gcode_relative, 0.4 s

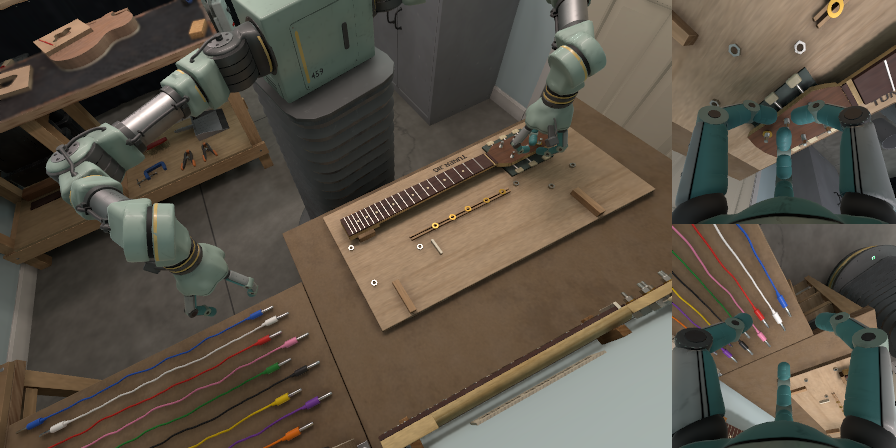R 420 -483 165, 0 0 -100, -36 93 0, 80, tips 0 -48 147, 42 24 147, -42 24 147. L 511 307 76, 0 0 -100, -33 -94 0, 18, tips 0 17 133, 15 -8 133, -15 -9 133. Base. Camera 779 -344 739, -51 17 -84, 55 82 -16

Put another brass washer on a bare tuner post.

T1 G91 G1 X0.3 Y-0.7 Z-0.4 A0.0 B0.0 C0.0 S79.8
T2 G91 G1 X18.7 Y-78.5 Z-3.6 A-0.1 B-0.3 C25.8 S18.6
